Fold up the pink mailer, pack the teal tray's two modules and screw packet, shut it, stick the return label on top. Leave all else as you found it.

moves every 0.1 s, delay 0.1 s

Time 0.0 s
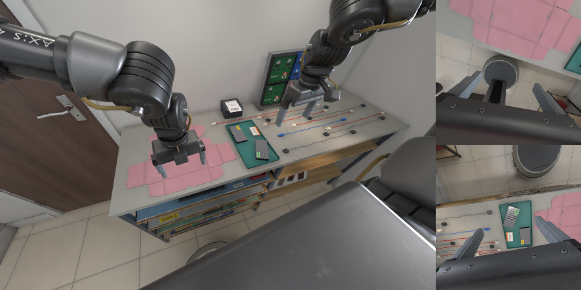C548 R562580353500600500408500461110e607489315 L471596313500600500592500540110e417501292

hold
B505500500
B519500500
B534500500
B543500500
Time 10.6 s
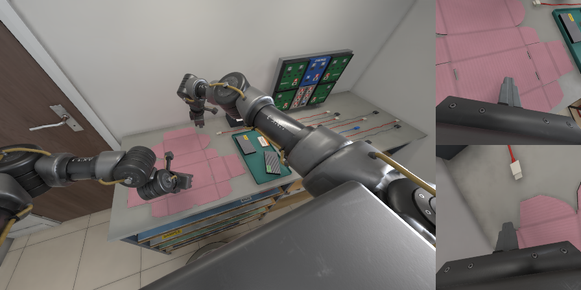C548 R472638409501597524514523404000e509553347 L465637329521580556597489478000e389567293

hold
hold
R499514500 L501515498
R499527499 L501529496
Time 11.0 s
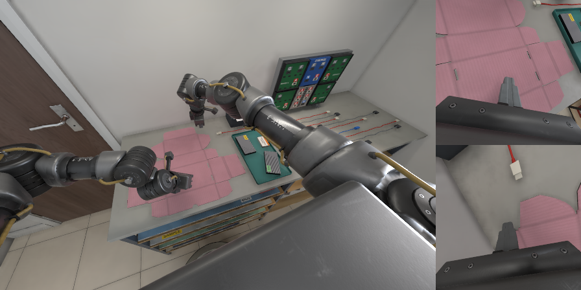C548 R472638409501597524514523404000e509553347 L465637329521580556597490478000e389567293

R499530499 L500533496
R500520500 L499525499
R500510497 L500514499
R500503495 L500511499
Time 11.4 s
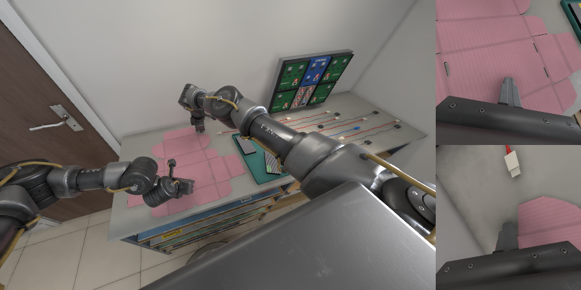C548 R472648409501597524514523404000e506562344 L466646328522580556597489478000e388577289

R500502495
R500502495
hold
hold
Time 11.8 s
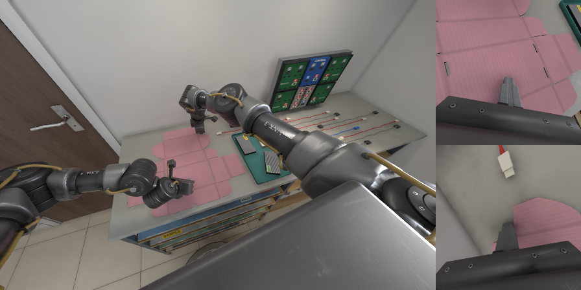C548 R472648407501597524514524404000e509560347 L465647329521579557597490478000e387578289

R499502498499499500500
hold
hold
hold
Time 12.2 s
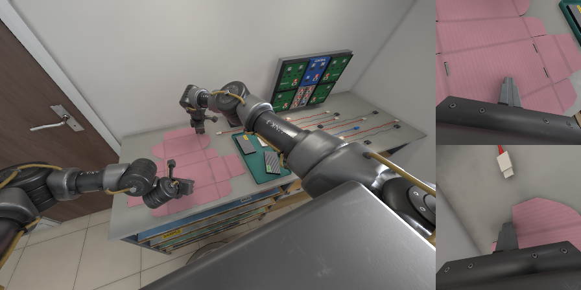C548 R472648407501597525514525404000e510559347 L465646329521579557597490478000e387578289

R500500498498500502500
R500497498497499504500
R499495498496497509500
R499493498495496513500
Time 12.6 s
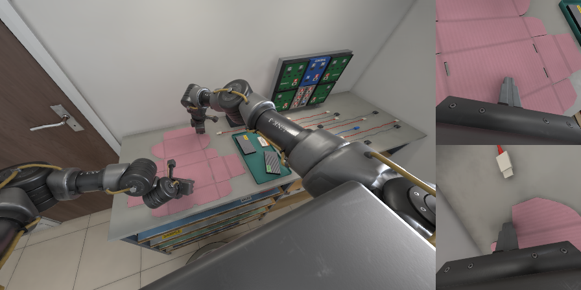C548 R472647407498597524514524404000e513558349 L465646329522579557597490478000e387578289

R499490498493496516500
R499488498492495517500
R499487497491496518500
R499486496490496518500
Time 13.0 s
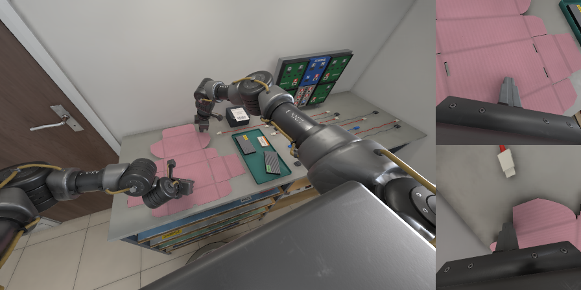C548 R472643407478596516514520403000e529555355 L465646329521579557597490478000e387578289

R499486495489498518500
R499485494488499517500
R500483493486502515500
R501481492484504513500
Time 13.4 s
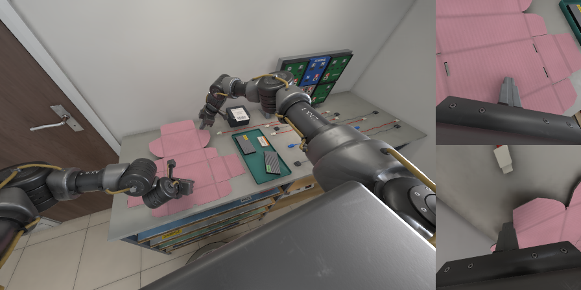C548 R472637406455589503513510401000e542556358 L465646329521579557597490478000e387577289

R501479490482505510500
R502477488481504508500
R503474486481503506500
R504471483482501505500
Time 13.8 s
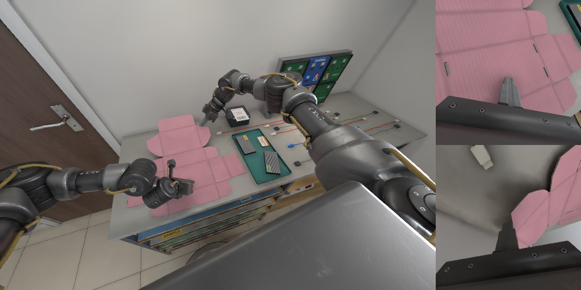C548 R473629402442580487507489401000e547556359 L465646329521579557597490478000e387578289

R505469478485498504500
R506468474489495504500
R508470468492492503500e527483501
R509472464495490503500
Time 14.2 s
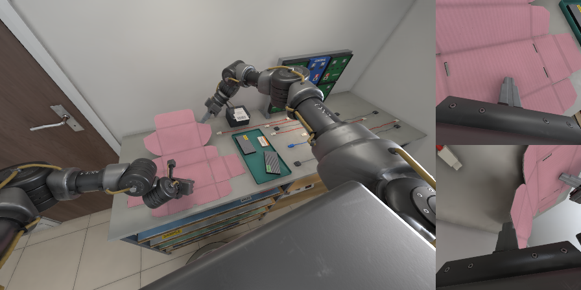C548 R475617394438573471509470405000e551551359 L465646329521579557597490478000e387578289

R509477460497490504500
R509482458499490505500
R510487456500490504500
R510493456500491503500
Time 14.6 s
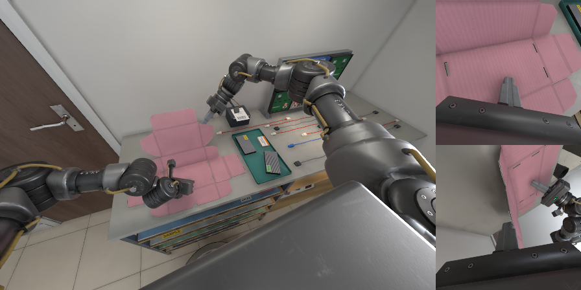C548 R479606378439568460523467409000e565548359 L465646329521579557597490478000e387577289

R510505459496496501500
R509518464492500499500
R504533472491501497500
R499543479492500497500
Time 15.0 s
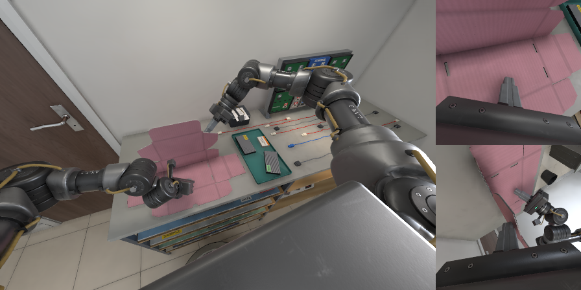C548 R483607361440565453530464412000e577553357 L465646329521579557597490478000e387577289

R494549486496500499500
R492549491501501502500e498527497
R494543494507502506500
R497534495511502508500
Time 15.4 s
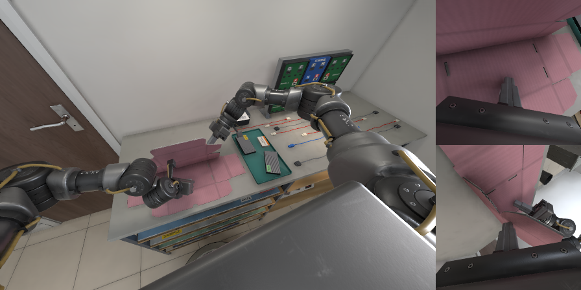C548 R482625354441563450529459414000e576564356 L465646329521579557597490478000e387577289

R500526493513502508500
R500519495513502507500
R492511512509502504500
R483505534505502501500 L499511500
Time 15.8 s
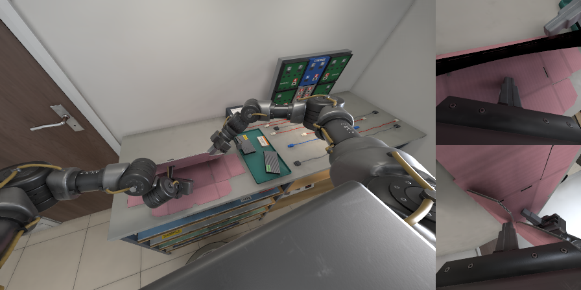C548 R481634351433563461531476408000e583571353 L465646329521579558597490478000e386577290

R479510546505503499500 L490511503e493499495
R482516546509504499500 L480511506
R494516535514503498500 L470511509
R505512523517502496500 L470511509
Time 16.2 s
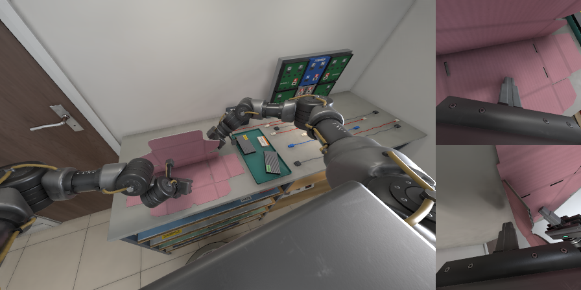C548 R475638365431566469527484405000e574572354 L462646329522579557597489477000e383576288

R513509517518501496500 L477511506
R518509516519501496500
R519509516518501496500e518493497 L493511502
R518509515517501496500
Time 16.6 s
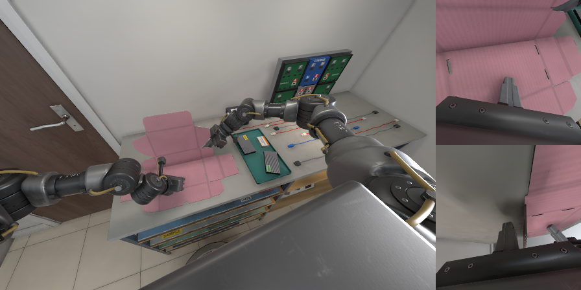C548 R479642372434574487526506404000e578570354 L456646331523579557597488477000e377576283

R511506510511500497500
hold
hold
hold
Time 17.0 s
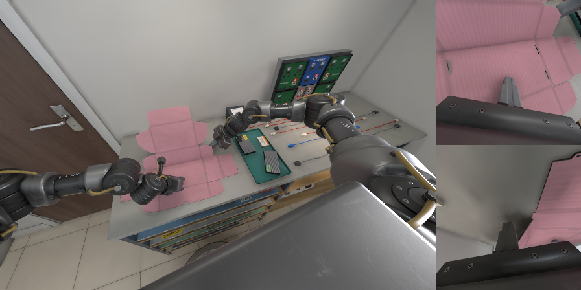C548 R484644376437578500526521406000e582569353 L456646331523579557597488477000e377576283

hold
R498502502
R497503503
R497503503
hold
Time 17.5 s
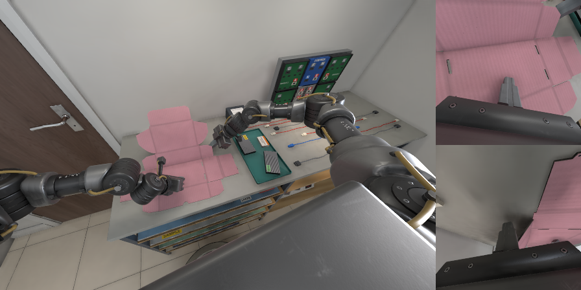C548 R484644376437578500526521406000e581569353 L456646331523579557597488477000e377576283

hold
R499500499
R502493486
R503485472
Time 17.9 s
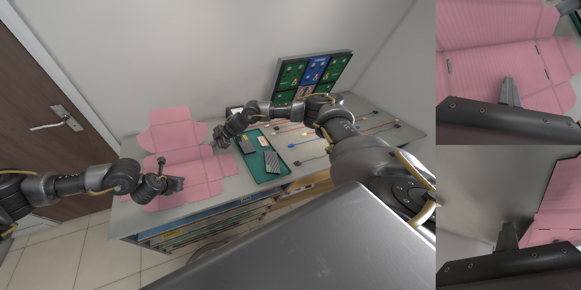C548 R484644376437578500526521406000e581569353 L456646331523579557597488477000e377576283

R498482463501501498500
R489484461501501495500
R477491466502502489500
R468498473503503485500e445483518
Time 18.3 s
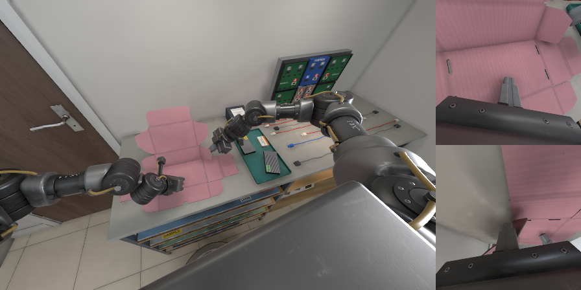C548 R484638363439579501525521406000e585566353 L455646332523579557597489477000e377576283

R460506485504503484500
R457511496504503486500
R467513504502502490500
R482511508
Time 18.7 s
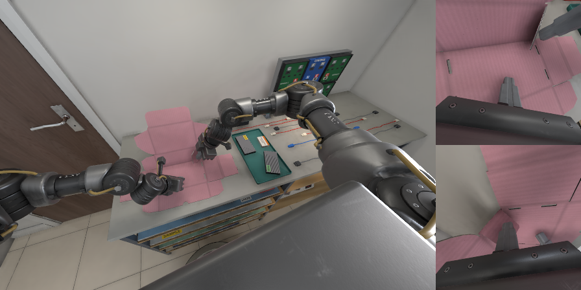C548 R470639355456589508525521406000e560562358 L456646332523579557597489477000e377576283

R492510510
R496509506
R506502487
R518496464
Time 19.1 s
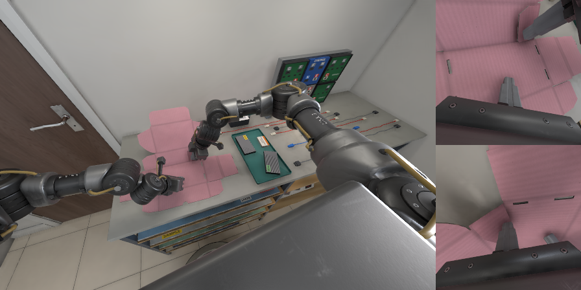C548 R465642357459591509525521406000e552563358 L455646331522579557597489477000e377576283

R527493452e516497500
R528495451499500499500e509495500 L496509501
R522498452498500494500e487492501 L495498502495499500500
R514500451496501489500e461487500 L493487504491499498500
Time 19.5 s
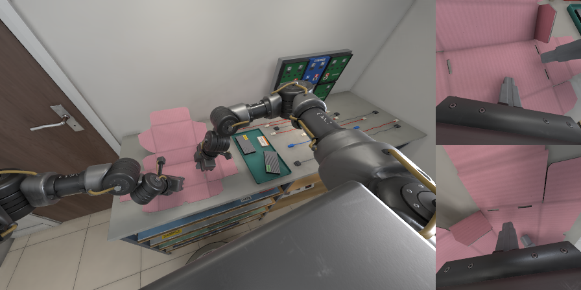C548 R474640340459591509525521406000e557562359 L455646332522579557597489477000e377576283

R507500448495502484500e437480498 L493485507487498495500
R504501446495502482500e424472492 L493491507484498493500
R497505447496502482500e415470483 L494498507482498492500
R487510451496501482500e413476474 L493500509481498492500
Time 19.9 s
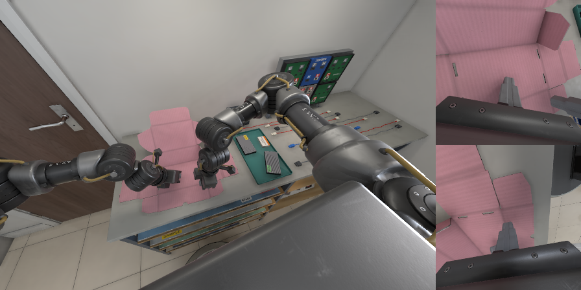C548 R479640319477597504526511404000e537555357 L453642333526586544596480482000e377568284

R479514460497501484500 L493502509480498491500
R477516471497501488500 L493503509481498491500
R484517483498500493500 L495505508484498492500
R492515492 L497509506488499495500
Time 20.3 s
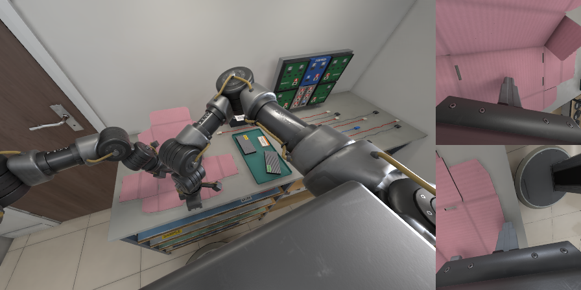C548 R473644303498600501526501403000e509550346 L451643337536591521593465492000e378565286

R498510498 L498516504493500497500
R499504501 L499520502
R498502506 L499515500
R496502512 L499512500
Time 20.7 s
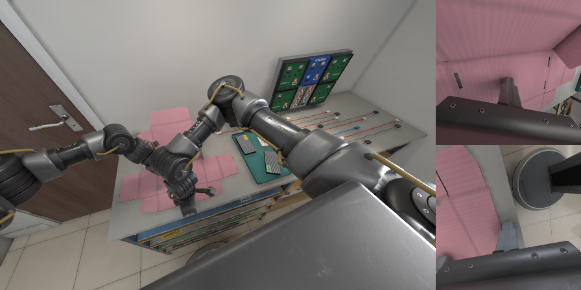C548 R470648301500600500527500404000e504554344 L449647339541590510591459497000e380568288

R497502512
R498502509
hold
hold
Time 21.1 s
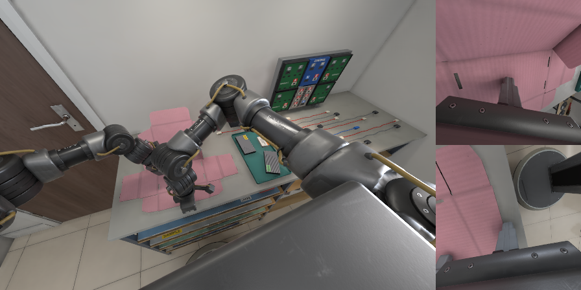C548 R469648304500600499527499404000e506554346 L449647339542590511591458497000e380568288

R497501508
R495499508
R495497508503500501500
R495495508506500502500
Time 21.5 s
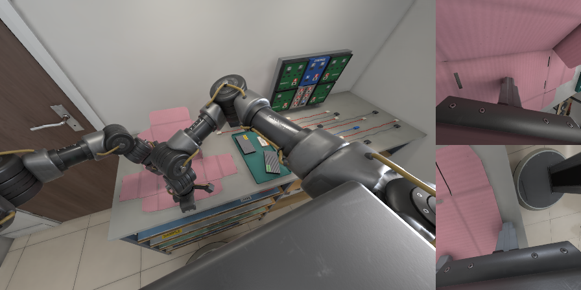C548 R469648304501600499527499404000e506554346 L448647340542590511591459497000e380568288

R496492507508500503500e488483493
R496489508510500503500e483476489
R495487510514500504500e477470484
R495486511516500505500e475473481
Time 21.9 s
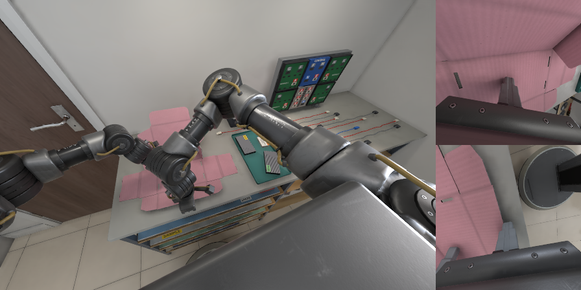C548 R469645305498600509527509404000e501549343 L448647340541590511591459497000e380568288

R494483515514500505500e481475483
R493481519509500503500e492472490
R493482522505500502500e501469496
R492485524e507474501
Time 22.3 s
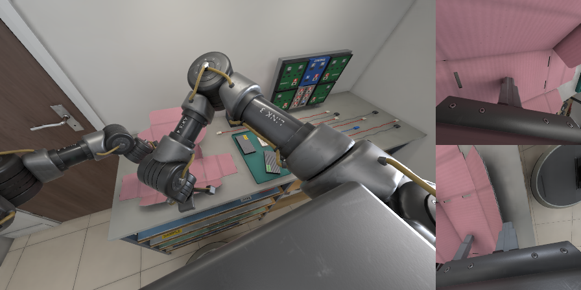C548 R468638308494597523526524406000e494538337 L448647340541590512591459497000e380568288

R492489526
R491492527501500502500
R492497526499498507500
R493498525497497513500e541510529
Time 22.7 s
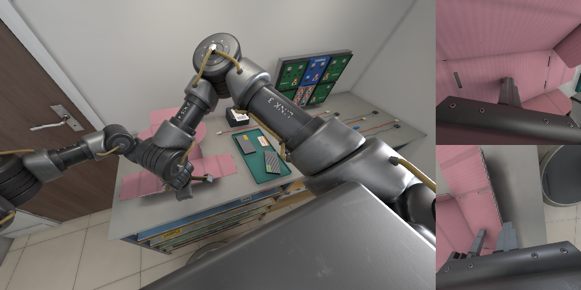C548 R465633316493597524526525407000e498530338 L449647340541590512591459497000e380568288

R493503529497497513500
R492508534498498509500
R492512534 L501512498499500501500
R495512524500499502500
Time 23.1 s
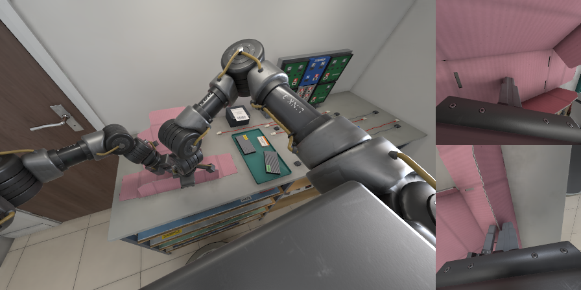C548 R462634326478596520526525407000e513535348 L448647339541590511591459497000e380568288

R504504498499500500500
R514496472497500499500
R524497458492500496500
R532503460487500495500e509502504
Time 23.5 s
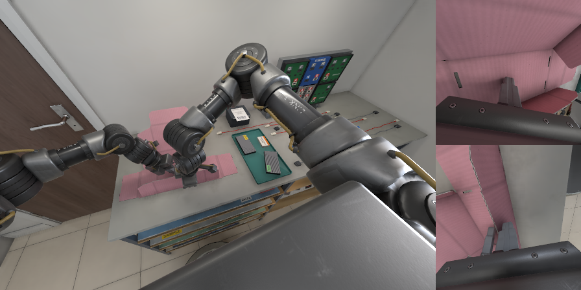C548 R465635322478596517526522406000e516537350 L449647339541590511591459497000e380568288

R540509475486500501500
R546512490488499508500
R549513501490499514500
R546512506492498517500
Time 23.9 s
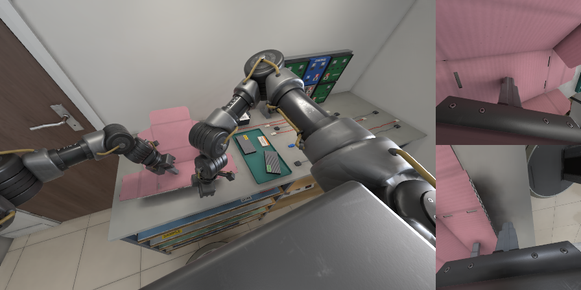C548 R481638313474597501526508404000e529542355 L449647339541590511591459497000e381568288

R538512510494498519500
R530512512496498520500
R524511514498499520500
R519509514499499519500
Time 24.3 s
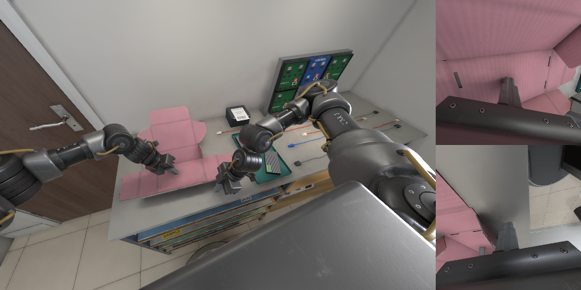C548 R496643317451587492527507404000e575561356 L448647339541590511591459497000e380568288

R512506511500499513500
hold
hold
hold
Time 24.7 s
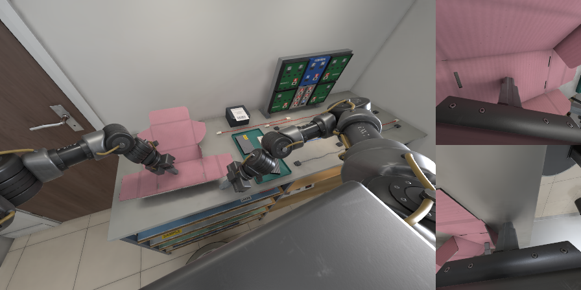C548 R500645320438578492527511404000e599569346 L448647339541591511591459497000e380568288

hold
hold
hold
R500500501
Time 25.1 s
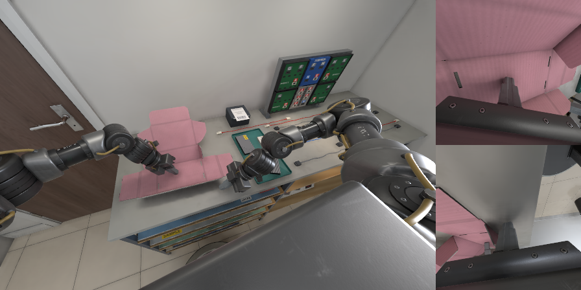C548 R500645320438578492527511404000e599569346 L449647339541590511591459497000e380568288

R501500501
hold
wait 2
R493491515e494486507
R486483529
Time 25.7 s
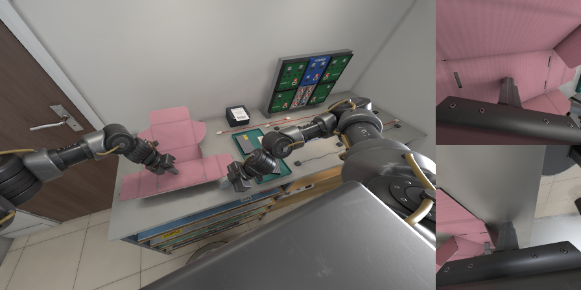C548 R500645320438578492527511404000e600569346 L449647339541590511591459497000e380568288

R477481537500500498500
R471486534501500496500
R464492525502501491500
R459498515504502487500
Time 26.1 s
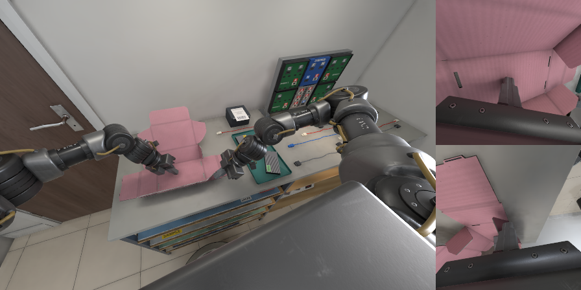C548 R492638332440580492527510404000e591561351 L448647339541591511591459497000e380568288

R457504501504502484500
R461508490504502485500e413483513
R472510484503501489500e430488505
R484510484502501494500e455498499
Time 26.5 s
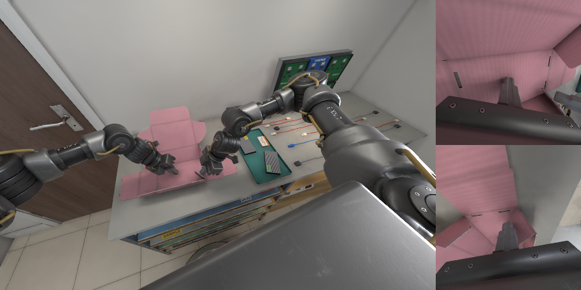C548 R477639333456590497527510404000e560554359 L449647339541590511591459497000e381568288

R495509487
R498507493
R493501511
R485496528500500499500
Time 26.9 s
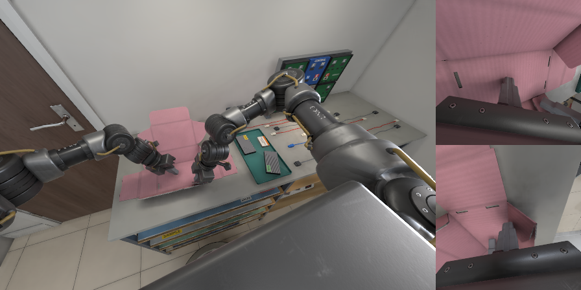C548 R473642328461592499526510404000e548555359 L449647339541590511591459497000e380568288

R478498533498500494500
R475506525495500490500
R478512517494500490500
R484516510496501492500
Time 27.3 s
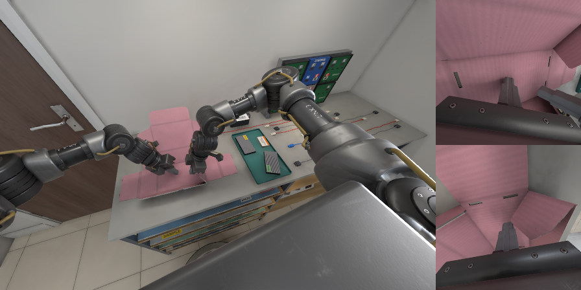C548 R465642338468595496527506404000e541552358 L448647339541591511591459497000e380568288

R492519506
R497519503e489510497 L500509497
R500514502500500500500 L491494493501501501500
L481479489503504502500
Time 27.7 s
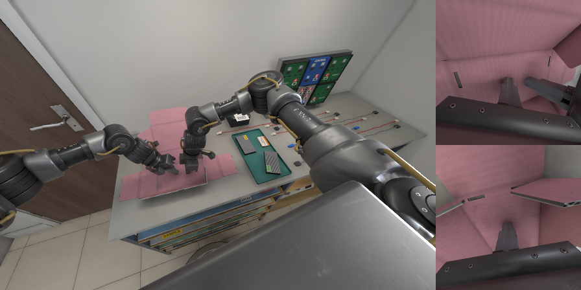C548 R461647340475596493527500404000e533555357 L448647340541590511591459497000e380568288

R501512502500500499500 L471478490510512504500e473477484
L469486495517521506500e473481481
L469494496520525508500
L468496496521526508500
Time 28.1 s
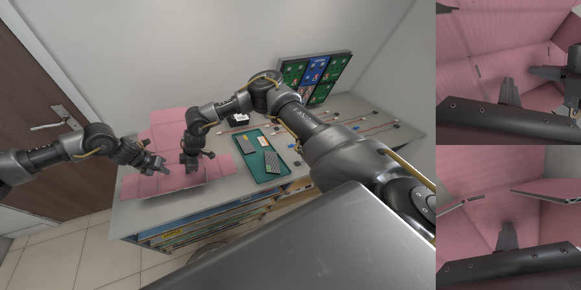C548 R461647341475597493527500404000e533555357 L439640336538591517591465478000e371561282

L467497496521526508500
L466498497522526508500
L464499501522526508500
L461501504521526508500
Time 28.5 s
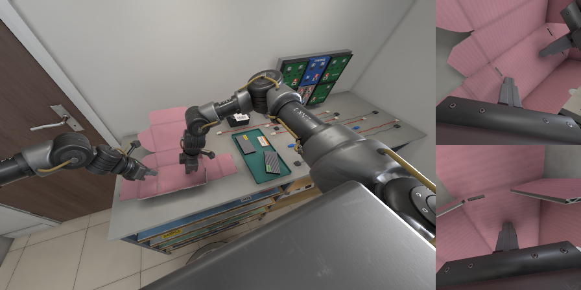C548 R461647340475596493527500404000e533555357 L426638333537588531579488439000e360559270

L458503509521526508500
L457505513522526508500e484501472
L461508521521524508500
L467510531519522507500
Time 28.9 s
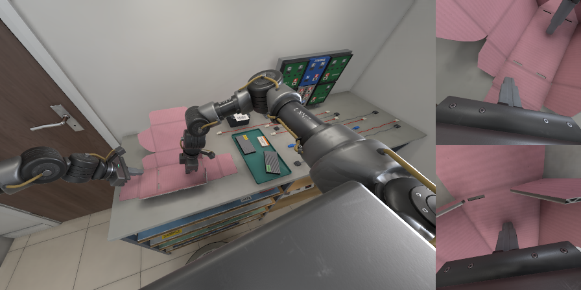C548 R461647340475597493527500404000e533554357 L411639335540581542552518416000e352560257

L477514545515518506500
L488516553511514505500
L509514540507508503500
L524510521
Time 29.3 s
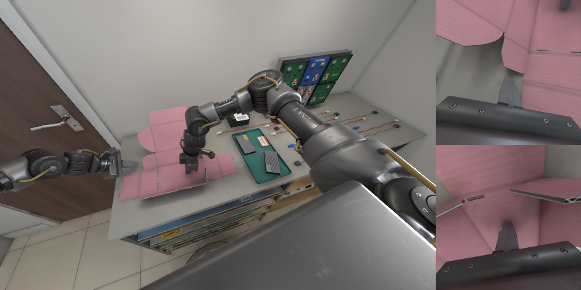C548 R461647340475597493527500404000e533554357 L401643351546575548527540412000e355564262

L522506506
hold
hold
hold
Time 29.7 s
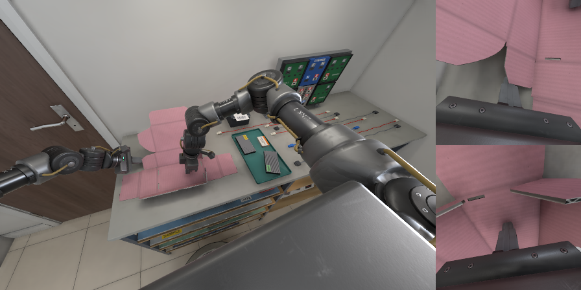C548 R461647340475596493527500404000e533554357 L407645356546574549524543413000e359567267

L508492490492501497500
L515483479486501494500e497480501
L525478475484500495500e499476505
L531481477485499499500
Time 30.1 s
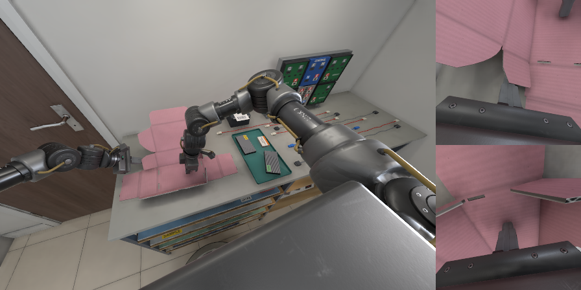C548 R461647340475597493527500404000e533554357 L410642351549576543525535410000e359563267

L537487484488498506500
L540494493492497512500
L541504506494497515500
L538511516495497514500
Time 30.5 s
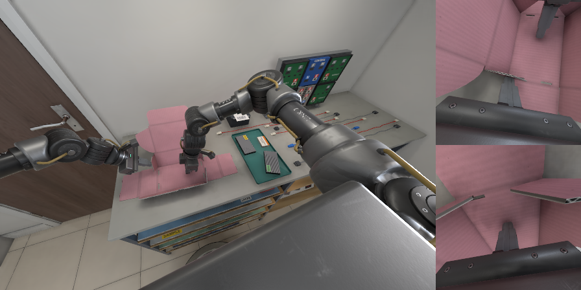C548 R461647340475597493527500404000e533555357 L423636344543585532526522406000e362556273

L525515518497498509500
L511513514
L501512510
L499510505
